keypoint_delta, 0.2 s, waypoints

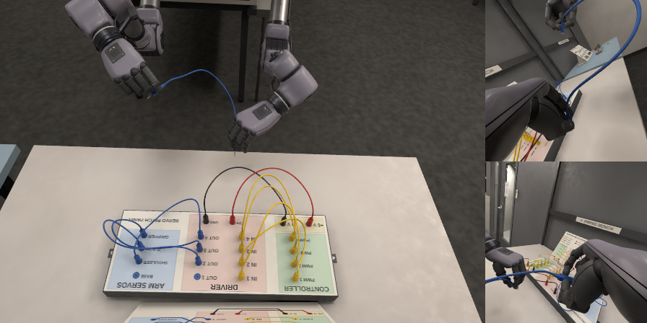R -174 517 591, 50 86 -14, 38 -35 -86, 0, tips 16 35 108, 22 55 110, 5 45 63, -12 43 56, -28 40 51. L 12 680 590, -35 92 -15, 75 38 54, 5, tips 14 -36 124, 21 -56 126, 5 -56 126, -11 -50 122, -29 -52 109. Base. Camera 839, 3 79 61, 100 -4 0

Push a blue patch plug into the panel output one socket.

R482535497519490523514496529t504514493i499483487m500499501r500499501l500500500 L519460519497498497504502503t504478491i499515494m500508497r499499500l500500500 B500500500
